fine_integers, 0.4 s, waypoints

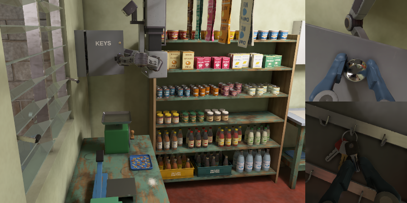R 559 -154 691, 92 15 35, -8 -83 56, 7. L 284 -4 694, -7 -100 0, 0 0 -100, 29. Base. Camera 537 2136 927, -23 -93 -27, -97 24 0
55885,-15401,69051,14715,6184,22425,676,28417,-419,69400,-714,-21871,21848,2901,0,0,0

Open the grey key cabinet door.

55905,-15391,69034,14713,6183,22428,1984,28466,-418,69396,-641,-21848,21859,0,-2,6,-1
